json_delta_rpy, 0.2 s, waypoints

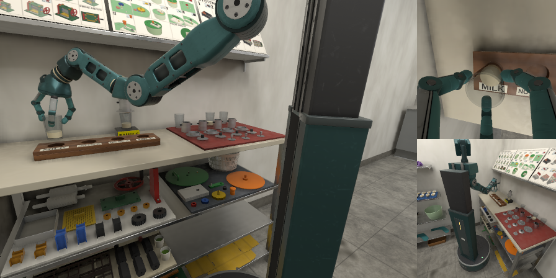R 734 -43 124, 25 7 -97, -94 -24 -26, 51, tips 0 -34 152, 30 17 152, -28 16 152. Base. Camera 34 527 266, 21 -94 -26, -97 -22 3

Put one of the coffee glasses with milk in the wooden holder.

{"arm": {"position": {"x": -0.1, "y": -0.2, "z": -0.1}, "grip": 0.24, "thumb": {"thumb_x": 0.0, "thumb_y": 10.2, "thumb_z": -3.2}, "index": {"index_x": -14.9, "index_y": -10.0, "index_z": -5.9}, "middle": {"middle_x": 14.0, "middle_y": -6.0, "middle_z": -5.0}}}
